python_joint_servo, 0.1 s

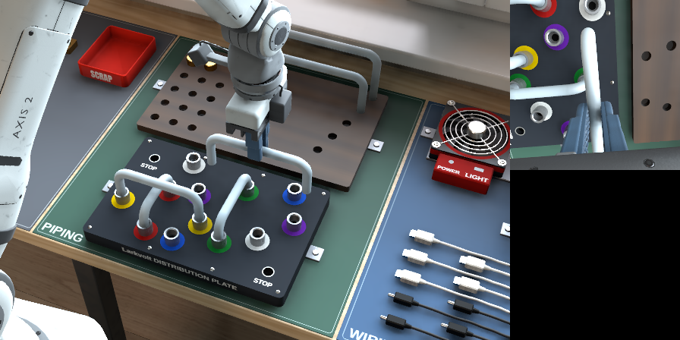R joints 22 34 113 0 33 -106, 515 -188 104, 1 0 -100, 99 -11 1, 12. Torso joints 495. Camera -251 -409 939, 64 19 -74, 27 -96 -1
arm.servo_j([0.392, 0.588, 1.965, 0.002, 0.580, -1.850])
arm.gripper.move(0.012)
torso.move(0.495)

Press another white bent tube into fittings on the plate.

arm.servo_j([0.412, 0.532, 2.074, 0.000, 0.534, -1.869])
arm.gripper.move(0.000)
